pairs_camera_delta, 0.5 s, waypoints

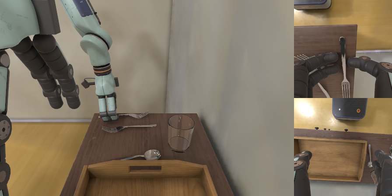R -141 42 253, -1 88 47, -1 -47 88, 152, tips 0 -92 177, 15 90 178, -15 90 178. L -132 68 755, 11 88 47, -4 -46 88, 19, tips 0 22 158, 15 -20 160, -15 -20 160. Camera 423, 1 -88 -47

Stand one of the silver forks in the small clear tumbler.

R: position x=+0 y=+0 z=+0 | L: position x=+0 y=+6 z=+3 grip=+1 thumb thumb_x=+0 thumb_y=+0 thumb_z=+0 index index_x=+0 index_y=+0 index_z=+0 middle middle_x=+0 middle_y=+0 middle_z=+0
